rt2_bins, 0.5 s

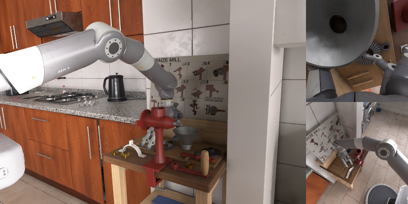R 768 -40 23, -3 -5 -100, -95 32 1, 33, tips 0 -29 158, 30 125 157, 0 27 160, -30 123 158. Base. Camera 10 -628 389, 73 66 -18, 66 -75 -4

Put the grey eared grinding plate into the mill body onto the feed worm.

0 128 128 119 128 128 128 200 128 128 128 128 128 128 128 128 128 128 128 128 128 128 128
